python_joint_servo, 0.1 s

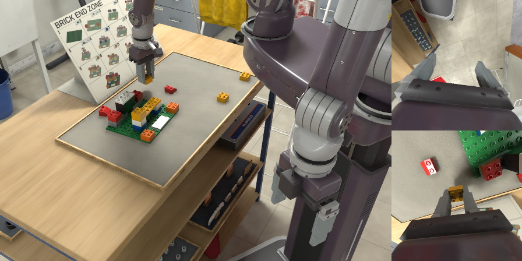R joints 65 76 -7 94 0 18 7, 242 -578 67, 0 0 -100, 95 32 0, 30. L joints 17 7 32 122 0 18 -17, 316 265 259, 0 0 -100, 0 100 0, 94. Torso joints 907. Base. Camera 713 592 832, -39 -68 -62, -87 49 1
right.servo_j([1.131, 1.318, -0.131, 1.644, -0.005, 0.312, 0.114])
right.gripper.move(0.030)
left.servo_j([0.290, 0.130, 0.567, 2.123, -0.002, 0.322, -0.288])
left.gripper.move(0.094)
torso.move(0.907)
base.move(0.000, 0.000, 0.000)

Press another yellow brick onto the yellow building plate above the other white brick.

right.servo_j([1.055, 1.186, -0.078, 1.831, 0.000, 0.210, 0.081])
right.gripper.move(0.021)
left.servo_j([0.291, 0.129, 0.567, 2.123, 0.000, 0.323, -0.290])
